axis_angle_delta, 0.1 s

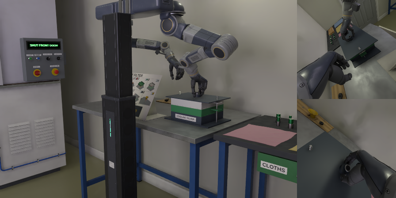R 319 -188 1015, 0 0 -100, 100 1 0, 35, tips 16 23 124, 23 76 125, 6 72 124, -10 40 63, -21 39 57. L 400 65 1093, -4 0 -100, 0 100 0, 21, tips 15 -29 124, 21 -64 125, 4 -65 125, -12 -65 121, -27 -67 109. Base. Camera -962 -1181 1270, 66 73 -17, 74 -67 -1

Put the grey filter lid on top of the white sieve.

right position: 0.2 0.0 -0.1; rotation: -0.30 -0.91 -0.28 0.1; gripper: 1.9; thumb: 0.0 1.3 -0.2; index: 0.0 -0.5 -0.1; middle: 0.0 -0.7 -0.1; ring: 0.0 0.0 -0.3; little: 0.1 0.0 -0.2
left position: 0.0 0.0 0.0; thumb: 0.0 0.0 0.0; index: 0.0 0.0 0.0; middle: 0.0 0.0 0.0; ring: 0.0 0.0 0.0; little: 0.0 0.0 0.0
base: 0.0 0.0 0.0
